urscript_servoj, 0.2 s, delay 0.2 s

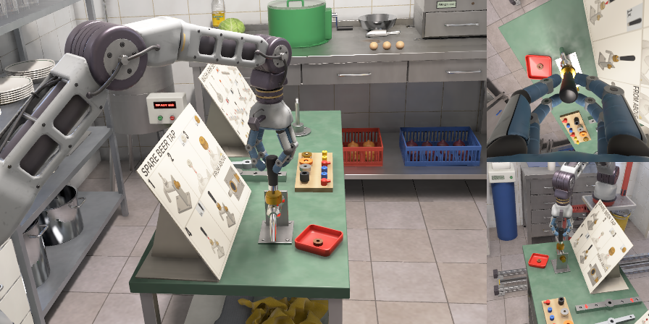R joints 42 46 62 0 72 -111, 782 -465 201, 0 1 -100, 35 94 0, 18, tips 18 -17 147, 18 17 147, -18 18 147, -18 -17 147. Torso joints 463. Camera -429 -574 754, 90 13 -41, 11 -99 -7
servoj([0.7254, 0.8011, 1.0803, 0.0041, 1.2635, -1.9380])
rq_move(218)
set_thumb([0.018, -0.017, 0.147])
set_index([0.018, 0.017, 0.147])
set_middle([-0.018, 0.018, 0.147])
set_ring([-0.018, -0.017, 0.147])
set_torso([0.463])

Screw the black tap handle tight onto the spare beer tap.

servoj([0.7253, 0.8006, 1.0812, 0.0037, 1.2623, -1.9277])
rq_move(240)
set_thumb([0.018, -0.012, 0.147])
set_index([0.018, 0.011, 0.147])
set_middle([-0.018, 0.012, 0.147])
set_ring([-0.018, -0.011, 0.147])
